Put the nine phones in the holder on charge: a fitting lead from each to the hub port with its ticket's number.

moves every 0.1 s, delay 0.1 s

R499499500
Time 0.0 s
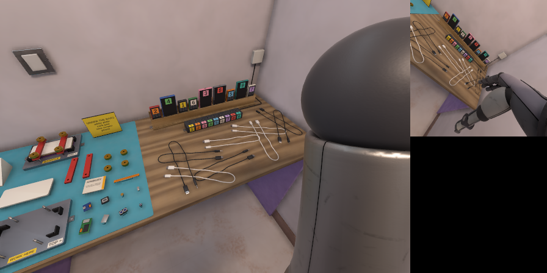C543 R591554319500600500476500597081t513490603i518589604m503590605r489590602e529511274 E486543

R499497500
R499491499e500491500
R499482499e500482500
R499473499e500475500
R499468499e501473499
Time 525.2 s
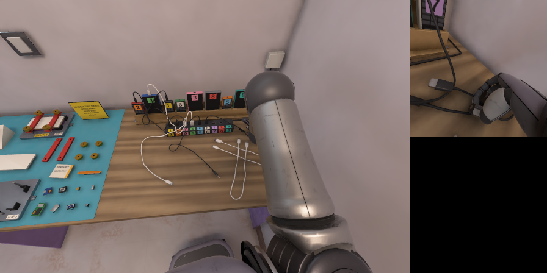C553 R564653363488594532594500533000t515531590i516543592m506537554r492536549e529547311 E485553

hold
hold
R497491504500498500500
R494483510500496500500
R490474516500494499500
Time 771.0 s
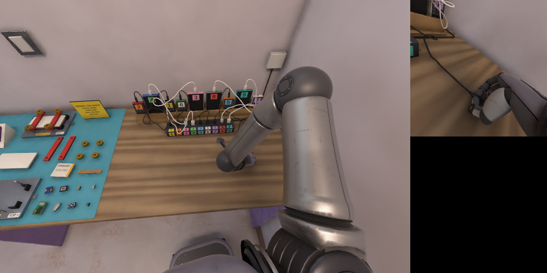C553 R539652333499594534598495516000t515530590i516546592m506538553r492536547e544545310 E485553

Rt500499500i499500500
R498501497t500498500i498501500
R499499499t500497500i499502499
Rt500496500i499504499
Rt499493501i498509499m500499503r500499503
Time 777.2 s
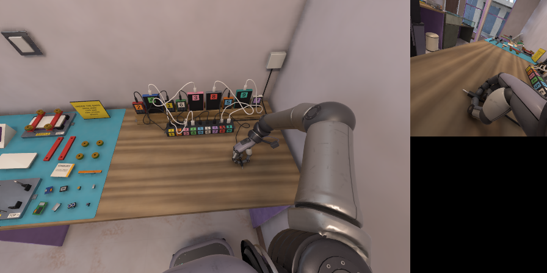C553 R537655331499589453401495491001t515528590i515547592m506536563r492534556e565563308 E485553

Rt503524483i505478481r500500497
R499499499t503522486i505480484m500500497
R499495499t503524484i505478481r500500498
R499491499m500500497r500500498
R499484499t503520486i505480484r500500498
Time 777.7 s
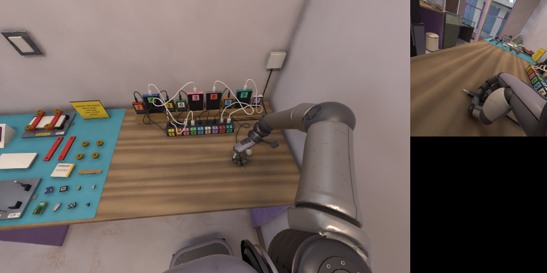C553 R537654331499588453401494491000t515530590i516546592m506537558r492534552e565563307 E485553

R499479499t502516490i504483488m500500497r500500498
R500483499t501512493i503487491r500500498
Rt501511494i503488492m500500498r500500498
Rm500500498r500501498
hold
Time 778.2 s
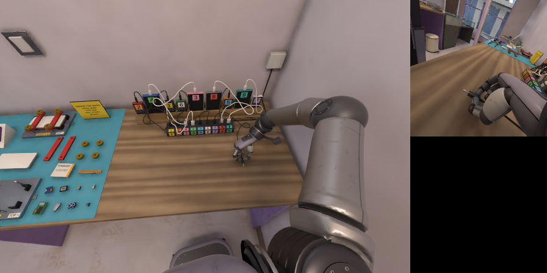C553 R537648331499588453401494491000t515530590i515546592m506537554r492534549e567558306 E485553

hold
R500485501m500501499r500501499
R501471504500500497500
R502459511504497485500e485460497
R503457518509493470500t501513492i503486490
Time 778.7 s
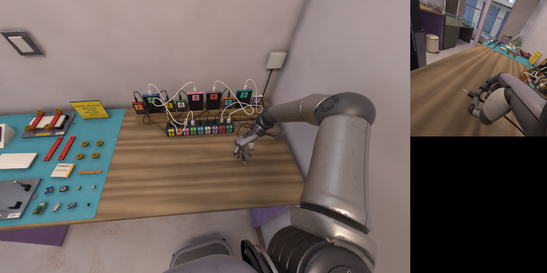C553 R537641332504589454401500490000t515530590i515546592m506538553r492536547e566552305 E485553

R505461524514491460500t502516490i504484488
R507467527519490456500t502518488i504482486
R510473529524491457500t503520486i505481484
R512476531529491460500t503522485i505479482
R515479532535493465500t503523484i505478481
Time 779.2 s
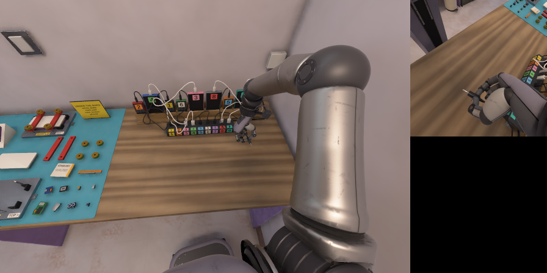C553 R543626345562576484422561488000t515530590i516546592m506538553r492536547e541530303 E485553

R517480532540495470500t503523483
R519481532544498478500
R521481531546499486500
R522482529545498497500
R522482526542496505500
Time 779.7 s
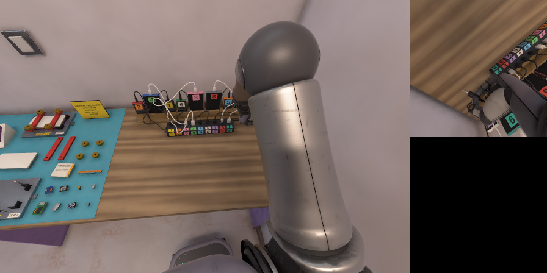C553 R553617361583549527444576533000t515530590i516546592m506538553r492536547e517523294 E485553

R524481524539492514500
R526481522536487521500
R527482521532482527500
R526485521527478530500
R523488521522477530500
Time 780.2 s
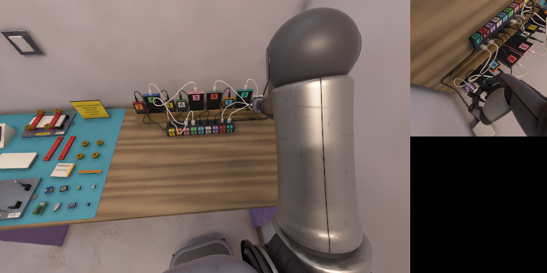C553 R563610373558547566419531549000t515530590i516547592m506538553r492536547e539519294 E485553

R519492521517479527500
R514496521511485518500
R510499521506492510500
R505500515t503519487i505480484r500501499
Rt502515490i504484487m500501499
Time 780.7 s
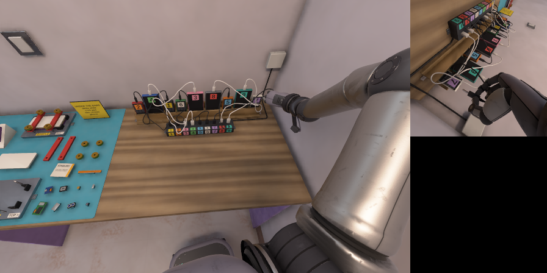C553 R568608382530547583406501534000t515530590i516546592m506538553r492536547e566527293 E485553

Rt501511493i502488491
Rt501510494i503488492
hold
hold
R495501513502497501500
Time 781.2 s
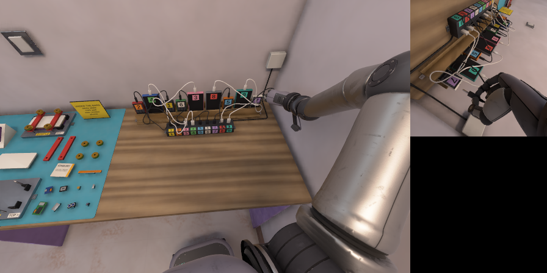C553 R569608383530547583406500534000t515530590i515546592m506539552r492537546e567529293 E485553

R492503526504494503500
R490505534506493504500
R490506533506493504500
R490505528505493503500t502512493i503488491m500499501
R491505522504494502500t501512494i502488492
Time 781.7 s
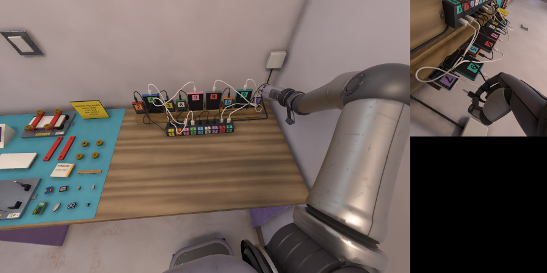C553 R565610396519542589403493524000t515530590i516546592m506538552r492537546e566540300 E485553

R491505519503494501500t501511494i502489492
R492505517502494500500
R494505514502494500500
R495505511502495500500
R496504506t501512494i501488492
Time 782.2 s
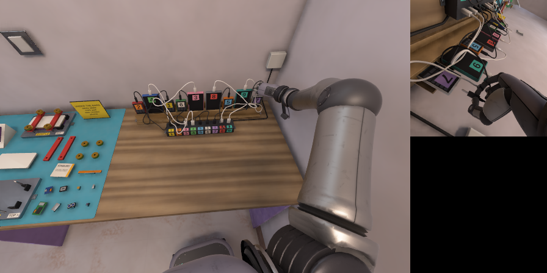C553 R562613404511539591402492515000t515530590i517546592m506538553r492537546e563549306 E485553

hold
hold
hold
hold
hold
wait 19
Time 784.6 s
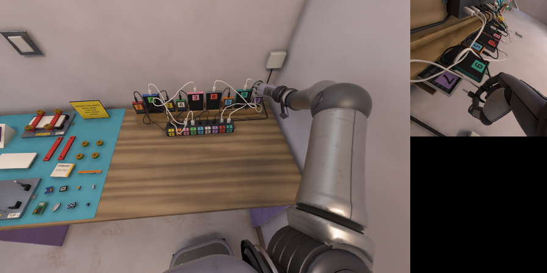C553 R562613405510538592401492514000t515530590i516546592m506538553r492537546e563551306 E485553

R499500499
R499502500
R499503500
R499503500
R499503500499500500500
R499503499
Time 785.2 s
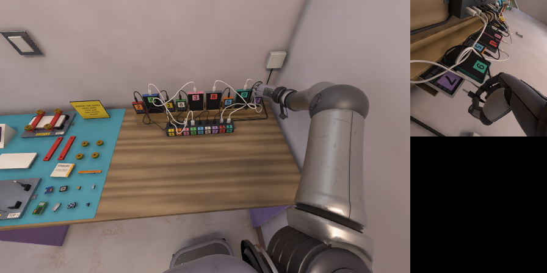C553 R562615405510539592401492514000t515530590i516546592m506538553r492537546e563552307 E485553

hold
R499501499500500500500t502513493i503486491
Rt502516491i503484489
Rt502518489i504482487
R499501499t503520487i505480485
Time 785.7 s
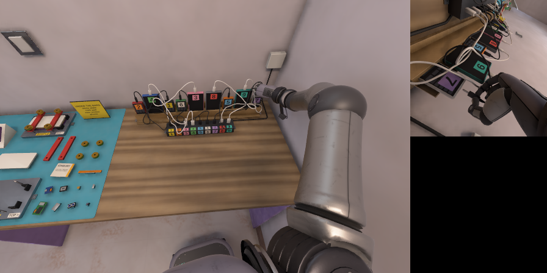C553 R561615406510539592401491514000t515530590i516546592m506538553r492537546e562553307 E485553

Rt504524484i506478481
R500500498501497501500t504525482i506477479
R500499498502494503500
R500500499502494503500
R500501499t503521486i505480484
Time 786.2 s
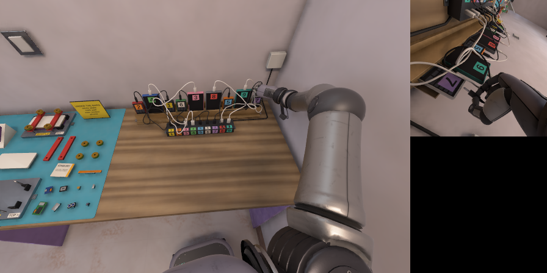C553 R561615405505538592401489510000t515530590i516545592m506538553r492537546e563554307 E485553

Rt502517490i504483488m500501499
Rt502513493i503486491
Ri503487492
hold
hold
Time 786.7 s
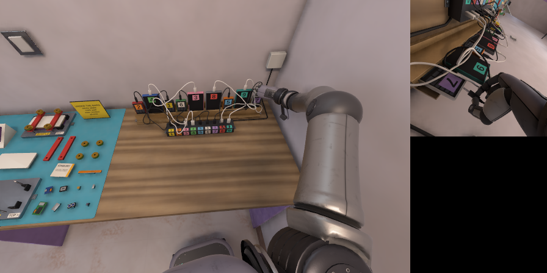C553 R562616405503538593401488508000t515530591i515545593m506539552r492537546e563556307 E485553

hold
hold
hold
R499499499506500499500
R499499499511500498500
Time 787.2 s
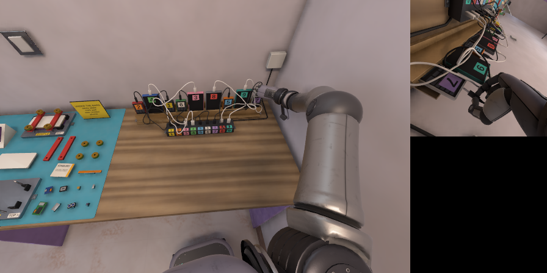C553 R561616405503536593401488508000t515530591i515545593m506539552r492537546e564556307 E485553

R500499499513500498500
R500499499511500498500
R499499499507500499500
hold
hold
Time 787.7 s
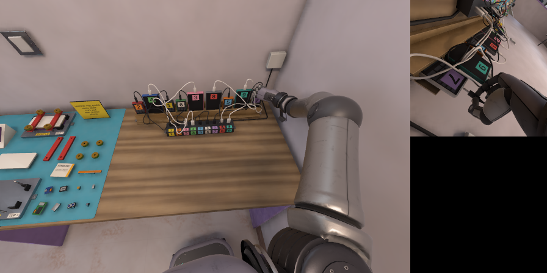C553 R562615405504523597401489506000t515530591i515545593m506539552r492537546e565559307 E485553

hold
R499499498500500501500
R499499499500500502500
R499500499
R499502499
R499503499
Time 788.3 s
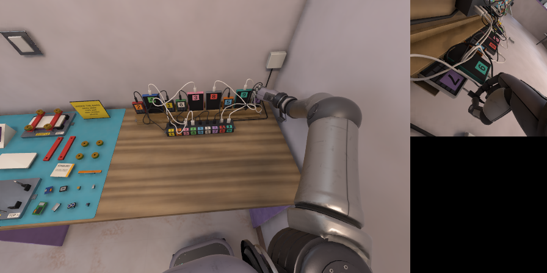C553 R561616405503523597401487506000t515530591i515545593m506539552r492537546e565560307 E485553

R500503499
hold
hold
R499500499t502516491i503485489m500499501
Rt503518489i504482487
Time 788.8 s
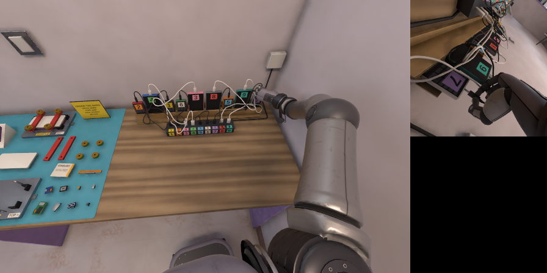C553 R562617405503523597401487506000t514530591i515545593m506538552r492537546e565561307 E485553

Rt504520487i505481485
Rt504522485i505479482
Rt505524483i506477480
Rt505525482i506477479
hold
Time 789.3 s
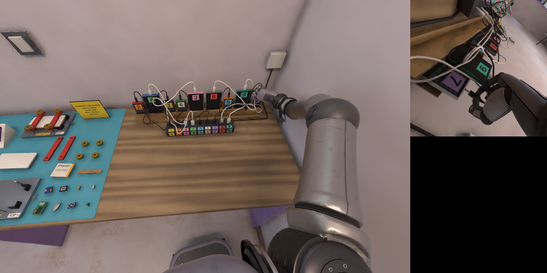C553 R562617405503523597401487506000t514530591i516545592m506538553r492537546e565561307 E485553

hold
R499501499
R499503499499500501500
R500504499499500502500
R500505500
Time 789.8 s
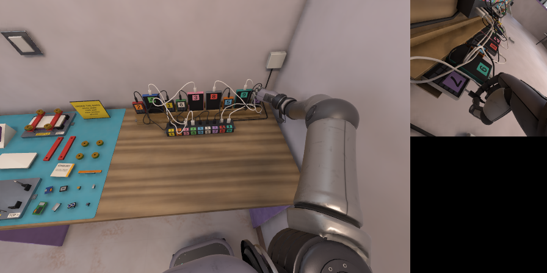C553 R562617405503523597401486506000t513531591i516545592m506538553r492537546e565561308 E485553

R500506500499500502500
R500507499
R500505500499500501500
R500504499
hold
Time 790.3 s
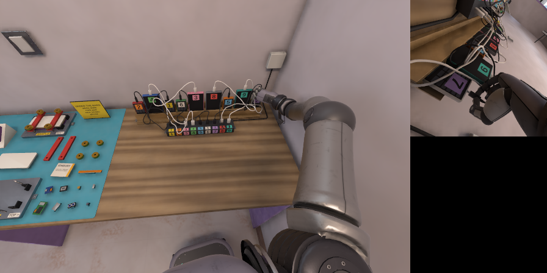C553 R562618406502524597402484506000t513531591i516545593m506538553r492537546e565563308 E485553

hold
R500505499499500501500
R500507499498500502500
R500509500498500502500
R501510500498500502500
R501511500497501502500
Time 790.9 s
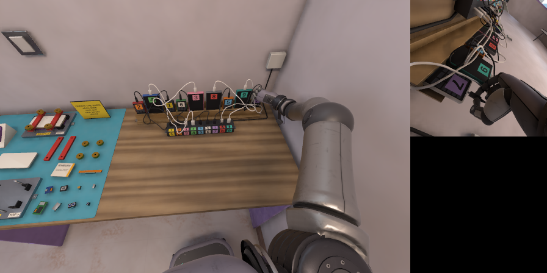C553 R562619406502525597402481506000t511531590i516545593m506538553r492537546e565565309 E485553

R501511500497501502500
R501511500
hold
hold
hold
hold
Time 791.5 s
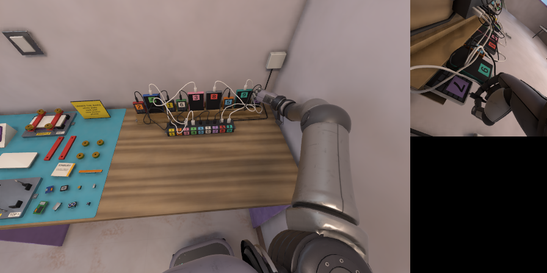C553 R562620406502527596403479507000t509532590i515546593m506538553r492537546e565566309 E485553

hold
R501510500499500500500t509524482i506476478
Rt510525481i507475477
R501511501t510525481
R501511501499500500500
hold
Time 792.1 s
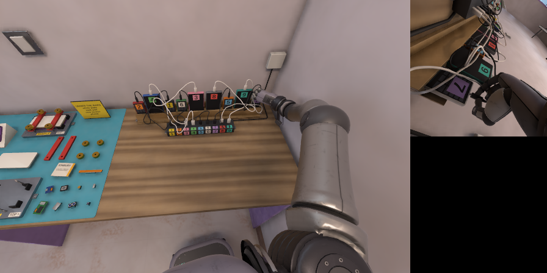C553 R562620407501526596403478507000t508532590i515546593m506538553r492537546e565566309 E485553

hold
hold
hold
hold
R502510501498501499500
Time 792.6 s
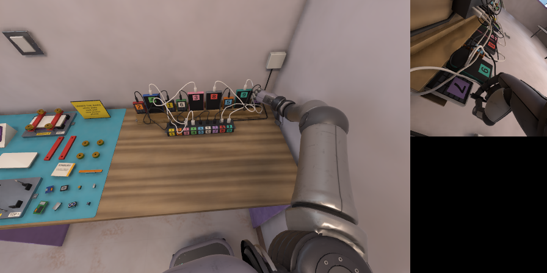C553 R562620407501526596403477507000t508532590i515546593m506538553r492537546e565567309 E485553

R502511501
R503511501
Ri507475476
R503511501499501499500
hold
hold
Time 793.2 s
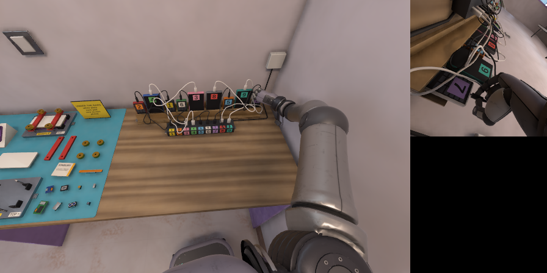C553 R562620407501526596403477507000t508533590i515546593m506538553r492537546e565567309 E485553

hold
R502508501t511523482i507475477
R501505500t510521485i506477481
R500502500t509519487i505479483
R500499500t509518488i505480484
R500499500t508513492i503486489m500500502r500499502
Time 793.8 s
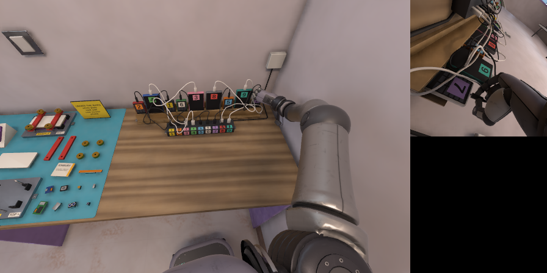C553 R562620406502527596403477508000t508532590i516546593m506538553r492537546e565566309 E485553

Rt507503498i501497496m500500505r500499504
Rt505495500i499506499m499499509r500498507
Rt505494501i499507499m500499507r500499506
Rt504494501i499507500m500500502r500499504
Rt501497500i499506500m500500502r500499503
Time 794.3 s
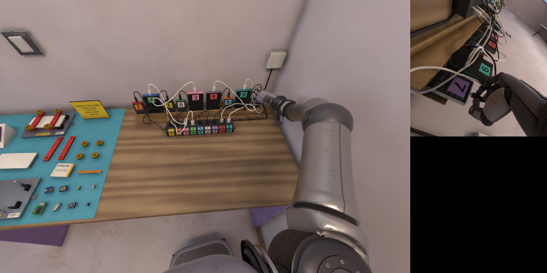C553 R562620405502528596403478509004t514527590i515550591m505536561r492535553e565564308 E485553

Rt500499500
R496497500t499501500i499504501
R497494500501501504500i499504501
R497489501502501508500
R497485501504502510500i499504501e506500497
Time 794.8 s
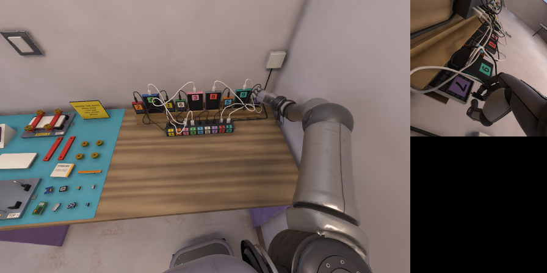C553 R562620405502528596403476509006t514526590i515553591m505536563r492534556e565564308 E485553

R497484502504502511500e506501497
R497488502i499503502e507501496
R498493501e504501498
Ri500499501e500499499
Ri500499500
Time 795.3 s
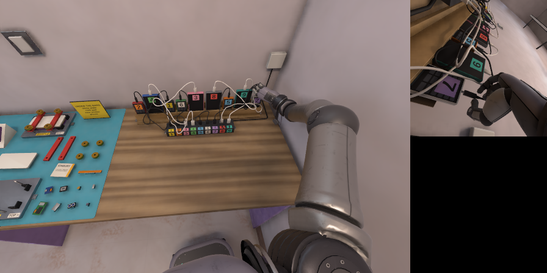C553 R562615406501524597407465509007t514526590i514556593m505536563r492534556e568564306 E485553

Ri500498499
hold
hold
R499498499i500499500
R499497499t500503500i500496500
Ri501495500
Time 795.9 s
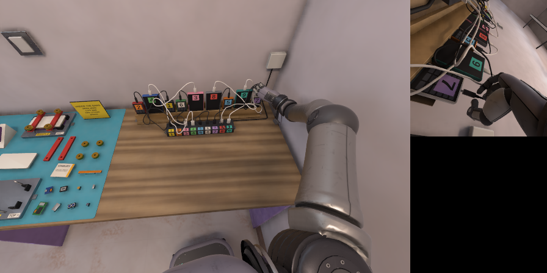C553 R562615406501524597407465509006t514526590i515553592m505536563r492534556e567564307 E485553

Rt500503500i501495500
R499498498t500503500i501495500
Ri500495500
Rt500503500i500495499
Rt500503500i500499500
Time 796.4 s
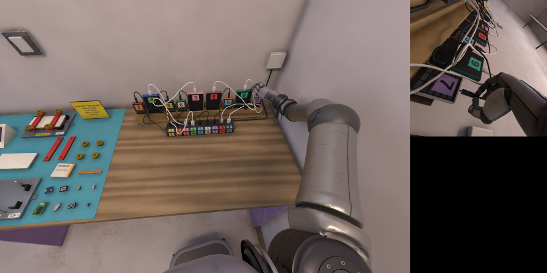C553 R562615406501524597407465509000t514530591i515546592m505536562r492534556e567564306 E485553

Rt501502498i501496498r500500499
Rt501507496i502491495m500500498r500500498
Rt502512493i503487492m500500497r500500497
Rt502512493i502487491
R499501499t502512493i502488492m500500497r500500498
